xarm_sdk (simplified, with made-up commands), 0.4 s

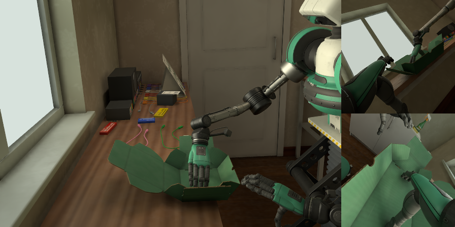R 485 -10 764, 11 1 -99, 3 100 1, 96, tips 14 -27 114, 21 121 114, 4 124 114, -12 123 111, -29 119 91. L 333 195 800, 69 -40 -60, -53 29 -80, 96, tips 15 36 106, 21 -130 107, 4 -131 108, -13 -131 104, -30 -123 86. Base. Camera 572 1081 1371, 1 -96 -30, -100 0 -5
right.set_servo_cartesian([485.2, -10.5, 763.8, 179.3, 6.1, 178.1])
right.set_gripper_position(850)
right.move_thumb(13.7, -27.5, 113.7)
right.move_index(20.9, 121.1, 114.1)
right.move_middle(3.8, 123.7, 114.3)
right.move_ring(-12.3, 122.9, 111.3)
right.move_little(-28.8, 118.6, 90.7)
left.set_servo_cartesian([333.4, 194.7, 800.2, -126.9, -0.8, -119.5])
left.set_gripper_position(850)
left.move_thumb(15.1, 36.2, 106.3)
left.move_index(21.5, -129.7, 107.2)
left.move_middle(3.9, -130.6, 108.0)
left.move_ring(-12.7, -130.7, 104.5)
left.move_little(-30.2, -122.9, 86.0)
base.move(0.0, 0.0, 0.0)

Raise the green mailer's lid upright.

right.set_servo_cartesian([483.0, -12.4, 767.4, 178.9, 5.4, 178.2])
right.move_thumb(15.2, -28.8, 112.8)
right.move_index(21.4, 122.9, 112.6)
right.move_middle(3.7, 123.9, 113.4)
right.move_ring(-12.3, 124.8, 109.8)
right.move_little(-29.3, 120.6, 88.7)
left.set_servo_cartesian([353.1, 198.4, 818.3, -130.7, 1.1, -116.6])
left.move_thumb(15.1, 28.2, 113.3)
left.move_index(21.5, -120.7, 114.2)
left.move_middle(3.9, -122.1, 115.0)
left.move_ring(-12.7, -122.2, 111.5)
left.move_little(-28.2, -114.4, 94.4)
base.move(0.0, 0.1, 0.0)
